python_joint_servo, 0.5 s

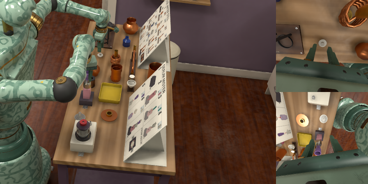R joints 115 4 -89 100 -108 102 -52, 395 72 981, -3 9 -100, -90 -44 -1, 52. L joints -21 78 27 99 110 -101 -150, 377 560 818, 0 0 -100, -9 -100 0, 36. Torso joints 240. Base. Camera 701 -1176 2066, -3 75 -66, 98 14 11
right.servo_j([2.000, 0.075, -1.558, 1.750, -1.886, 1.773, -0.907])
right.gripper.move(0.052)
left.servo_j([-0.375, 1.361, 0.470, 1.733, 1.924, -1.771, -2.617])
left.gripper.move(0.036)
torso.move(0.240)
base.move(0.000, 0.000, 0.000)

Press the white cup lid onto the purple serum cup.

right.servo_j([1.992, 0.410, -1.567, 2.030, -1.888, 1.792, -0.971])
left.servo_j([-0.373, 1.362, 0.464, 1.729, 1.921, -1.765, -2.622])
